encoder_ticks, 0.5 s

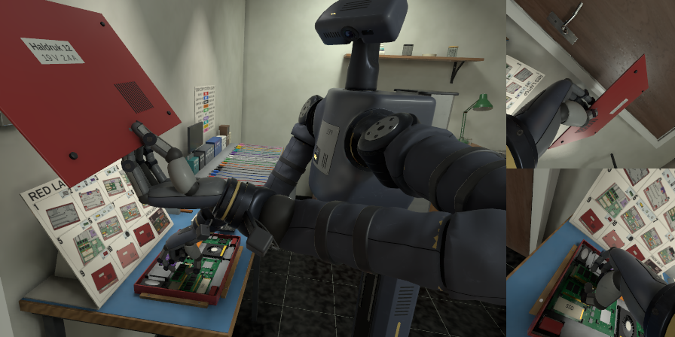R joints 25 -2 -54 101 -15 -102 64, 470 39 35, 0 1 -100, 97 -25 0, 15, tips 17 26 107, 17 66 108, 6 45 63, -10 42 56, -22 41 51. L joints 47 90 -67 139 -55 -55 -60, 482 321 443, 49 -14 86, -86 3 50, 0, tips 16 -41 124, 23 -53 125, 2 -50 125, -12 -48 118, -28 -53 108. Torso joints 708. Base. Camera 376 724 522, -11 -95 -29, -99 10 4
2332,2030,1434,3196,1876,889,2772,15,17,26,107,17,66,108,6,45,63,-10,42,56,-22,41,51,2587,3077,1288,3631,1425,1425,1360,0,16,-41,124,23,-53,125,2,-50,125,-12,-48,118,-28,-53,108,708,0,0,2048

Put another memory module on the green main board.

2346,2043,1413,3189,1897,892,2799,0,17,29,105,18,60,106,6,45,63,-10,42,56,-21,40,52,2587,3076,1288,3631,1424,1425,1360,0,18,-79,101,19,-33,114,6,-37,117,-11,-47,117,-27,-53,108,708,0,0,2048
